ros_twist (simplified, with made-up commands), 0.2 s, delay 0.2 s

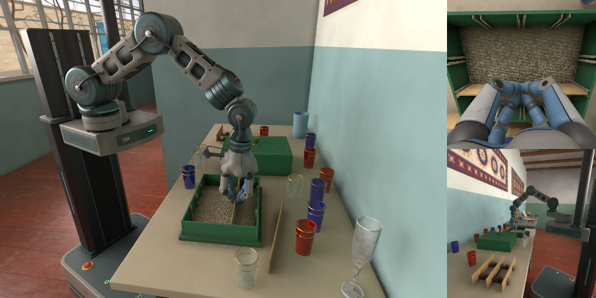R 602 36 55, -6 -3 -100, 35 94 -5, 5, tips 0 -12 156, 12 0 156, 0 12 156, -12 0 156. Base. Camera 933 -508 481, -52 76 -39, 83 56 -2

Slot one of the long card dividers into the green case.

twist: {linear: {x: 0.001, y: -0.003, z: -0.002}, angular: {x: 0.00, y: 0.00, z: 0.00}}
gripper: {position: 0.000}
thumb: {thumb_x: 0.005, thumb_y: -0.020, thumb_z: 0.010}
index: {index_x: 0.028, index_y: -0.005, index_z: 0.014}
middle: {middle_x: 0.008, middle_y: 0.045, middle_z: 0.023}
ring: {ring_x: -0.051, ring_y: -0.005, ring_z: 0.026}
cmd_vel: {linear: {x: 0.000, y: 0.000}, angular: {z: 0.00}}
